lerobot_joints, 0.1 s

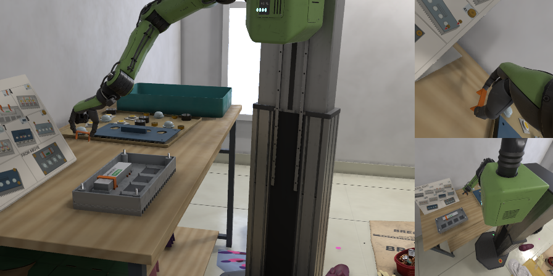R joints -46 68 98 -59 109, 253 -607 60, -5 -24 -97, 46 -87 19, 27, tips 15 17 124, 16 74 125, 7 44 63, -10 42 56. Torso joints 799. Base. Camera 1222 498 461, -81 -51 -28, -54 84 2
{"j1.pos": -45.9, "j2.pos": 68.2, "j3.pos": 98.1, "j4.pos": -58.5, "j5.pos": 109.2, "grip.pos": 28, "thumb_x.pos": 14.9, "thumb_y.pos": 17.1, "thumb_z.pos": 124.3, "index_x.pos": 15.7, "index_y.pos": 74.1, "index_z.pos": 125.2, "middle_x.pos": 6.5, "middle_y.pos": 44.2, "middle_z.pos": 63.0, "ring_x.pos": -10.0, "ring_y.pos": 42.3, "ring_z.pos": 55.9, "t1.pos": 798.6, "forward.pos": 0.0, "left.pos": 0.0, "turn_left.pos": 0.0}

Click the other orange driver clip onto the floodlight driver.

{"j1.pos": -43.5, "j2.pos": 63.9, "j3.pos": 106.2, "j4.pos": -72.3, "j5.pos": 111.1, "grip.pos": 12, "thumb_x.pos": 16.1, "thumb_y.pos": 32.1, "thumb_z.pos": 122.0, "index_x.pos": 17.1, "index_y.pos": 59.7, "index_z.pos": 122.2, "middle_x.pos": 6.5, "middle_y.pos": 44.3, "middle_z.pos": 63.0, "ring_x.pos": -10.0, "ring_y.pos": 42.3, "ring_z.pos": 55.8, "t1.pos": 798.6, "forward.pos": 0.0, "left.pos": 0.0, "turn_left.pos": 0.0}
